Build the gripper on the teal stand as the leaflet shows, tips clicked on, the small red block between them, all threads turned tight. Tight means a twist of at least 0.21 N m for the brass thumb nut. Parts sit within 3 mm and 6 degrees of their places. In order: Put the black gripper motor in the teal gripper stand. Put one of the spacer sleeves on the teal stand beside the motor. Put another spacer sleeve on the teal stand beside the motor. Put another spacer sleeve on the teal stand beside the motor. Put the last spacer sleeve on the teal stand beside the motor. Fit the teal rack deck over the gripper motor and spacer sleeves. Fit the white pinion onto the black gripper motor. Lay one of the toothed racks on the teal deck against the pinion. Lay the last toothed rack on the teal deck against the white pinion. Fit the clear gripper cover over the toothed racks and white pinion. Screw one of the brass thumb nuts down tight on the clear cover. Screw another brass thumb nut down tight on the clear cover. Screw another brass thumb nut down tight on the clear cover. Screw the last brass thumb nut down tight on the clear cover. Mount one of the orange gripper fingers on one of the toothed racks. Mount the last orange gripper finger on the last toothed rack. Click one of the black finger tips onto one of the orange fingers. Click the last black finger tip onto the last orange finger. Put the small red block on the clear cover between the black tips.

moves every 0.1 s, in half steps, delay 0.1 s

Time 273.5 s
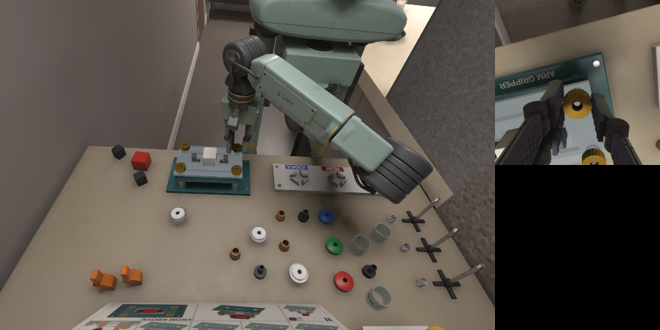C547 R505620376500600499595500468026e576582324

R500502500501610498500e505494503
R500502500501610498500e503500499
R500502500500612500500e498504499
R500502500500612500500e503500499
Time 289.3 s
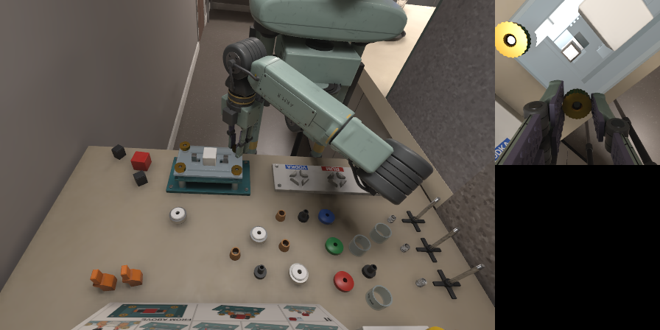C547 R505621376500600500431500573026e576582324

R501500498500610500500e496504500
R500500500500610500500e497504498
R500500500500596500500
R500500500500574500510e476532485
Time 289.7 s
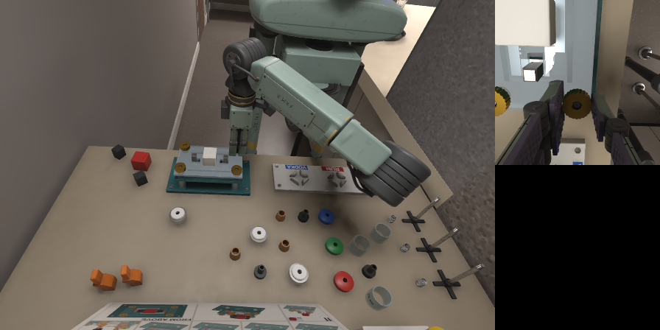C547 R505621376500600500504500600026e575583324

R500500500500542500509
hold
hold
R500502500500494500500
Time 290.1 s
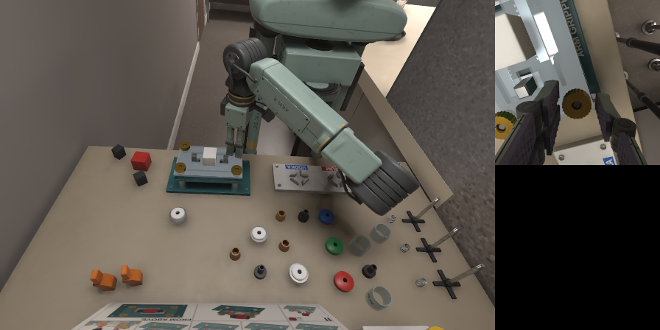C547 R505621376500600500530500596036e572588322

R500500500500472500500
R500500500500444500500
R500500500500416500500
R500500500500398500500e547430538
